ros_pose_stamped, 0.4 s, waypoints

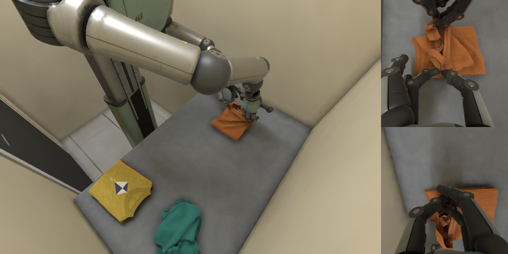R 528 144 87, 22 16 -96, -23 -95 -21, 0, tips 0 -4 144, 23 -6 144, 0 13 148, -23 -3 144. L 396 180 86, 53 -25 -81, -43 -90 0, 1, tips 0 2 143, 23 -77 145, 0 -16 145, -23 -77 145. Base. Camera 510 -474 785, -26 51 -82, 90 44 -2
right_pose: {position: {x: 0.5277, y: 0.1437, z: 0.0870}, orientation: {x: -0.983, y: 0.128, z: -0.098, w: 0.092}}
right_gripper: {position: 0.0000}
right_thumb: {thumb_x: 0.0000, thumb_y: -0.0042, thumb_z: 0.1436}
right_index: {index_x: 0.0230, index_y: -0.0061, index_z: 0.1439}
right_middle: {middle_x: 0.0000, middle_y: 0.0128, middle_z: 0.1476}
right_ring: {ring_x: -0.0230, ring_y: -0.0026, ring_z: 0.1437}
left_pose: {position: {x: 0.3956, y: 0.1795, z: 0.0862}, orientation: {x: 0.928, y: -0.210, z: 0.299, w: 0.068}}
left_gripper: {position: 0.0006}
left_thumb: {thumb_x: 0.0000, thumb_y: 0.0020, thumb_z: 0.1433}
left_index: {index_x: 0.0230, index_y: -0.0774, index_z: 0.1449}
left_middle: {middle_x: 0.0000, middle_y: -0.0164, middle_z: 0.1448}
left_ring: {ring_x: -0.0230, ring_y: -0.0773, ring_z: 0.1451}
base: {forward: 0.0000, left: 0.0000, turn_left: 0.000}

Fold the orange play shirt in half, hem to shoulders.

right_pose: {position: {x: 0.5325, y: 0.1635, z: 0.0671}, orientation: {x: -0.980, y: 0.128, z: -0.115, w: 0.102}}
right_thumb: {thumb_x: 0.0000, thumb_y: 0.0042, thumb_z: 0.1393}
right_index: {index_x: 0.0230, index_y: -0.0056, index_z: 0.1438}
right_middle: {middle_x: 0.0000, middle_y: 0.0026, middle_z: 0.1440}
right_ring: {ring_x: -0.0230, ring_y: -0.0034, ring_z: 0.1439}
left_pose: {position: {x: 0.4019, y: 0.2000, z: 0.0666}, orientation: {x: 0.932, y: -0.207, z: 0.288, w: 0.072}}
left_gripper: {position: 0.0000}
left_thumb: {thumb_x: 0.0000, thumb_y: -0.0080, thumb_z: 0.1382}
left_index: {index_x: 0.0230, index_y: -0.0780, index_z: 0.1447}
left_middle: {middle_x: 0.0000, middle_y: -0.0017, middle_z: 0.1394}
left_ring: {ring_x: -0.0230, ring_y: -0.0772, ring_z: 0.1452}
base: {forward: 0.0000, left: 0.0002, turn_left: 0.001}
